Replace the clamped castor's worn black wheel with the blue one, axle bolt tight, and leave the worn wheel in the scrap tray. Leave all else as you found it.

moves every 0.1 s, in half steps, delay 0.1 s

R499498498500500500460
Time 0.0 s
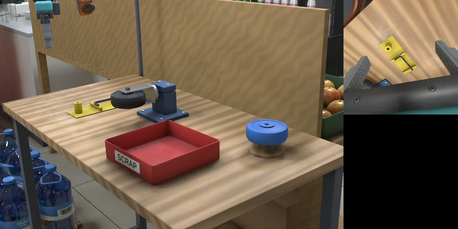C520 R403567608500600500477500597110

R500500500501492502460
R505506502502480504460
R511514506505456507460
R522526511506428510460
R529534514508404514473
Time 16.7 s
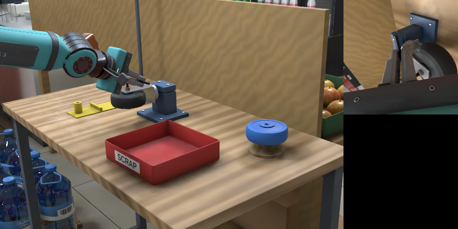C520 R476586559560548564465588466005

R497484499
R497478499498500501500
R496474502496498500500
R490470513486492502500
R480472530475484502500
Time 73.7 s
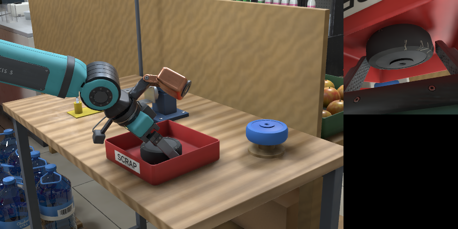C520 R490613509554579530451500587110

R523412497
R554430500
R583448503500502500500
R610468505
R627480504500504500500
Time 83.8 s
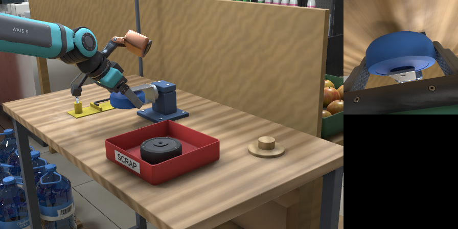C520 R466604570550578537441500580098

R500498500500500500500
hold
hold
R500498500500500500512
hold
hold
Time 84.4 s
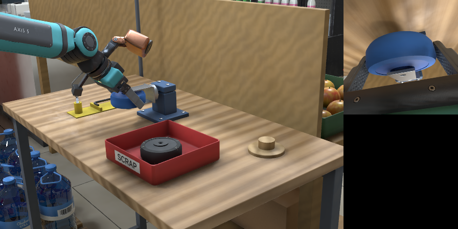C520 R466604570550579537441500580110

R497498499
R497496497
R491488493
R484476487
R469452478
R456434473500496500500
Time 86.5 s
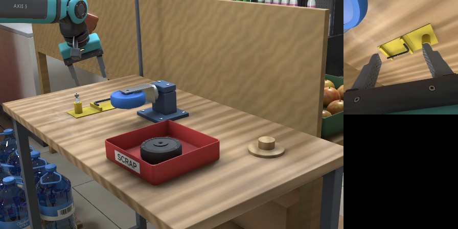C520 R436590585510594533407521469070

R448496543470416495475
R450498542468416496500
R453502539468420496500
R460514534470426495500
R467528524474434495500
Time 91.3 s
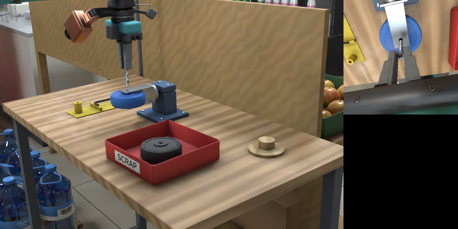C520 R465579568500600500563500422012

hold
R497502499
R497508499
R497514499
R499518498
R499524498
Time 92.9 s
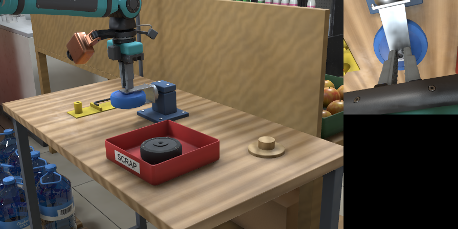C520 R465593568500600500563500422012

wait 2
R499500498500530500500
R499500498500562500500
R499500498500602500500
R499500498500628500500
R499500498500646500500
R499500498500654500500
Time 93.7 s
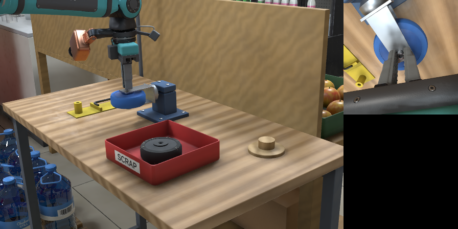C520 R465593568500600500526500404012

R497500499500658500500
R497500499500658500500
R497500499500660500500
R497500499500660500500
R497500499500660500500
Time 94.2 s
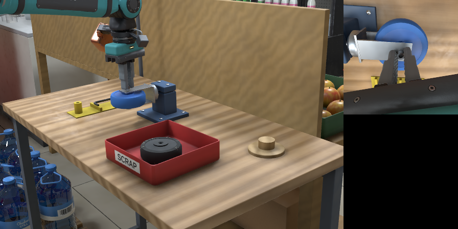C520 R465593568499600500432500427012

R497500499500658500500
R497500499499658498500
R498500501499658498500
R498500501499660498500
R498500501500660500500
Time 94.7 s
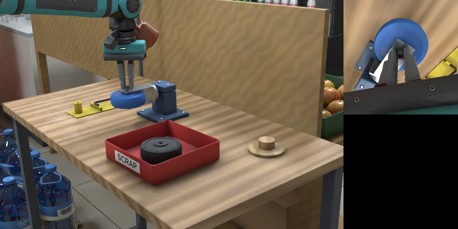C520 R465593568500600500402500522012

R500500500500660500500
R500500500500658500500
R500500500499658498500
R500500500499658498500
R500500500500660500500
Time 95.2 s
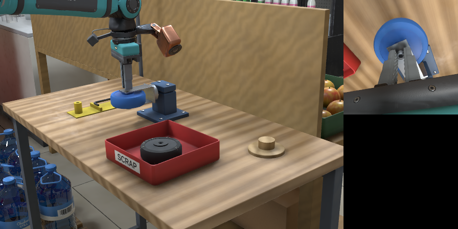C520 R465593568500600500469500595012

R500500500500660500500
R500500500498660501500
R500500500498658501500
R499500498498658501500
R499500498500658500500
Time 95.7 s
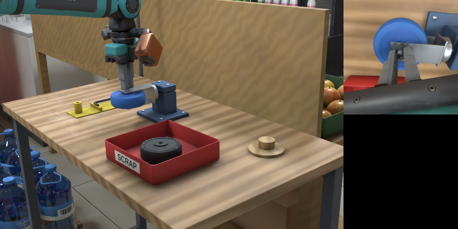C520 R465593568500600500567500575012

R499500498500660500500
R499500498500656500500
R499500498500642500500
R499500498500622500500
R499500498500584500500
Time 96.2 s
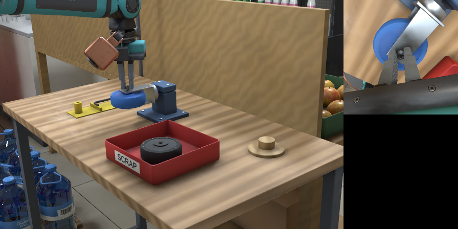C520 R465593569500600500598500483012

hold
hold
hold
hold
hold
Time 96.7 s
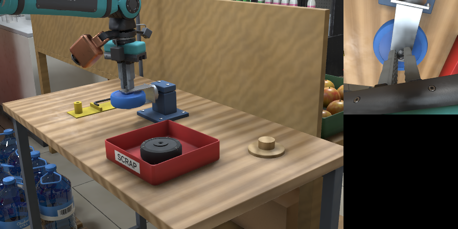C520 R465593569500600500586500449012

R499500498500502500510
R499500498500500500509
hold
R497498499500500500500
R497496499500496500500
R497496499500472500500
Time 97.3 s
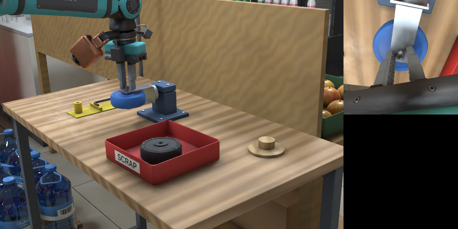C520 R465594569500600500586500448021

R499496498500438500500
R499498498500400500500
R499498498500372500500
R498498496500356500500
R497498497500348500500
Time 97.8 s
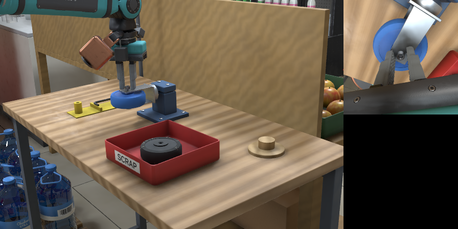C520 R465594569500600500599500487021

R497496497500344500500
R497496499500342500500
R499496498502342499500
R499498498502342499500
R498498496502342499500
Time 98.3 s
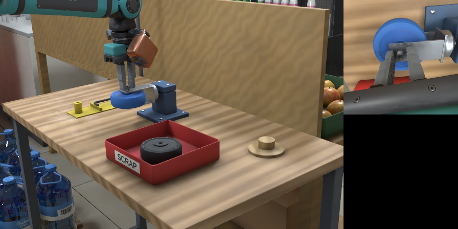C520 R465593569500600500563501578021

R498498496502342499500
R499498498502342499500
R499498498502342499500
R499498498500342500500
R498496496500342500500
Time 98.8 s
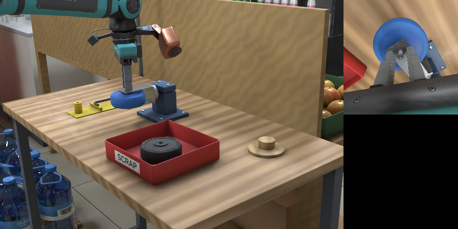C520 R465594569500600500465500594021

R498496496500342500500
R498496496502342499500
R497498499503344501500
R497498499503344501500
R499498498501344502500
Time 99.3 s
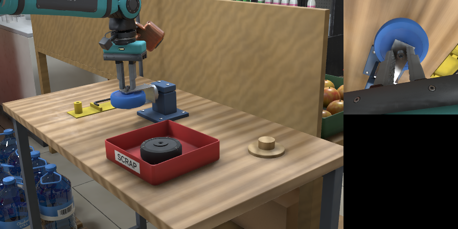C520 R465593568500600500401500517021

R499498498500342500500
R499498498500342500500
R499498498500342500500
R499496498500342500500
R499496498501342502500
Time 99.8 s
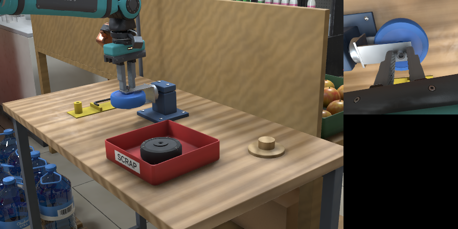C520 R465593569500600500435500424021

R499496498501342502500
R499498498500346500500
R499498498500358500500
R499498498500380500500
R497498499500418500500
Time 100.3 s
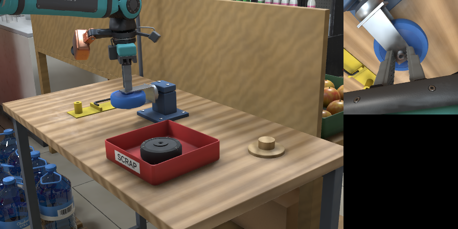C520 R465593569500600500531500405021

R499498498500454500500
hold
R499498498500494500479
hold
hold
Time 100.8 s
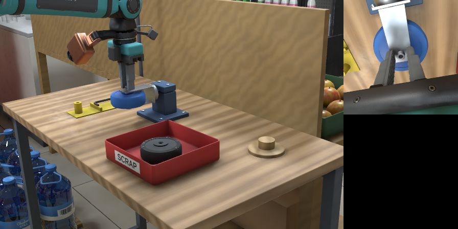C520 R465593569500600500563500422021

hold
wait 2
R497498497500530500500
R497498497500562500500
R497498497500602500500
R497498497500628500500
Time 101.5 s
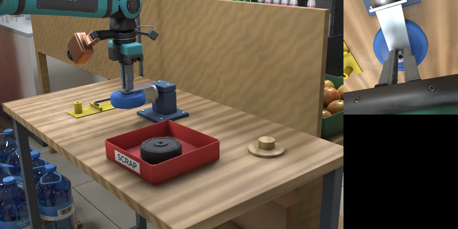C520 R465593569500600500554500416011

R497498497500646500500
R497498499500654500500
R497498499500656500500
R497498499500658500500
R497498499500658500500
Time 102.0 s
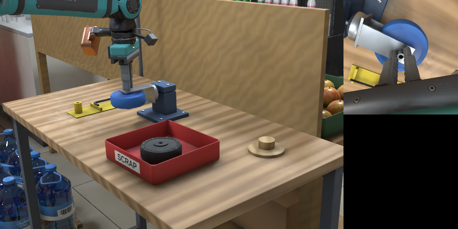C520 R465594568500600500467500406011

R497498499500658500500
R497498499500658500500
R498498501500658500500
R498498501502660499500
R498498501502660499500
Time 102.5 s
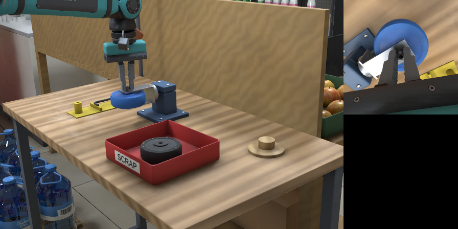C520 R465594568500600500402499480011

R498498501502660499500
R498498501499658498500
R498498501499658498500
R500498500499658498500
R500498500499658498500
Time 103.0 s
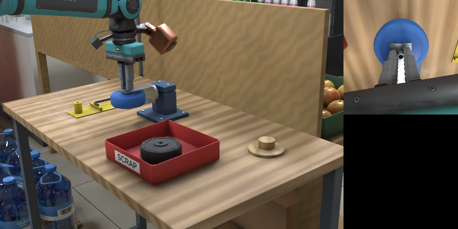C520 R465594568499600500434500575011

R500498500499658498500
R500498500499658498500
R500498500499660498500
R500498500500660500500
R500498500500660500500
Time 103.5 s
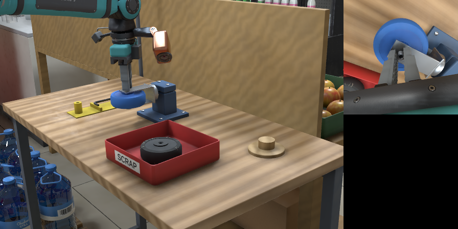C520 R464594568500600500531500595011

R501498497500658500500
R501498497498658501500
R501498497498658501500
R499498498498656501500
R499498498500642500500
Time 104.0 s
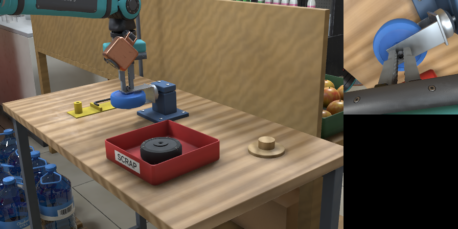C520 R465594569500600500598500522011

R499498498500620500500
R499498498500582500500
hold
R499498498500520500500
hold
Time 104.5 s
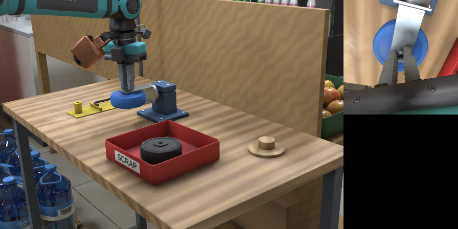C520 R465594569500600499587500451011

hold
hold
R498498496500500500510
hold
hold
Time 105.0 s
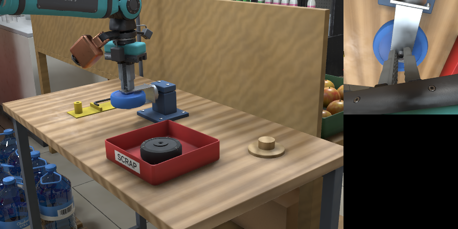C520 R465594569500600499585500448017

R497496499
R497496499502496499500
R497496499502470499500
R499498498500438500500
R499498498500400500500
R499498498500372500500
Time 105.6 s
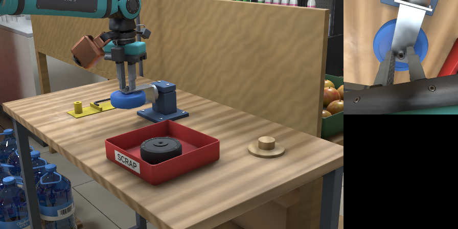C520 R465594569500600500591500458021

R499498498500356500500
R497496497500348500500
R497498499500344500500
R497498499500342500500
R499498498502342499500
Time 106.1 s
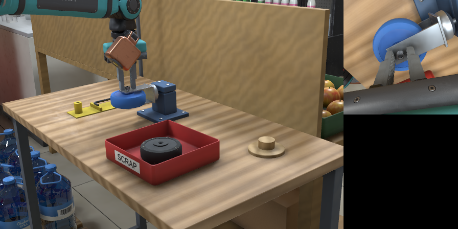C520 R465594569500600500589501545021

R498498496502342499500
R498496496502342499500
R498496496502342499500
R499496498502342499500
R499498498502342499500
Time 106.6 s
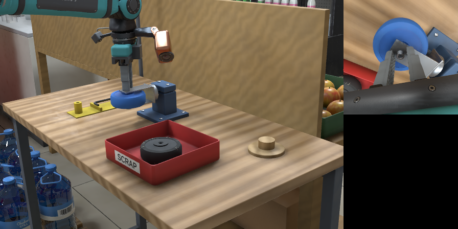C520 R465594569500600500506500600021

R499498498502342499500
R498498496502342499500
R498498496500344500500
R498498496500344500500
R499498498500342500500
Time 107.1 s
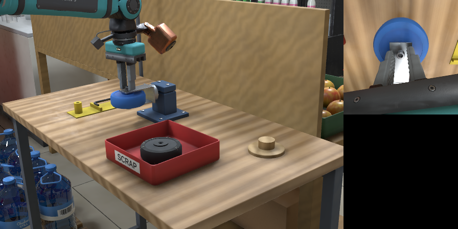C520 R465594568500600500417500556021

R499498498502342499500
R497496499503342501500
R497496499501342502500
R499496498501342502500
R499498498500342500500
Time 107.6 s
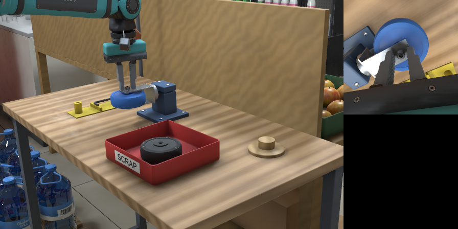C520 R465594568500600500410500457021

R499498498500342500500
R499498498500342500500
R499498498500342500500
R499498498500346500500
R499498498500360500500
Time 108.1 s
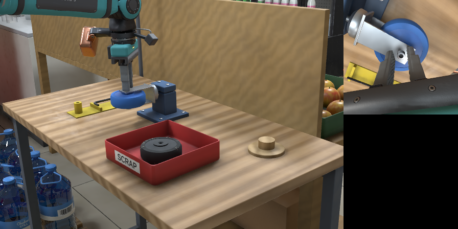C520 R465594569500600500492500400021

R499498498500380500500
R499498498498418501500
hold
hold
R497496499500494500478
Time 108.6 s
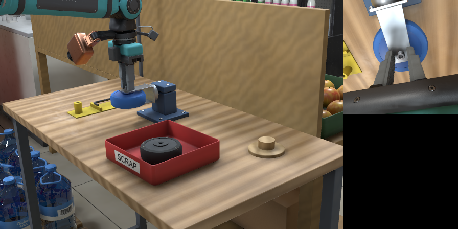C520 R465594569500600500561500420021

hold
hold
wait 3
R497496497500530500500
R497496497500562500500
R497496497500602500500
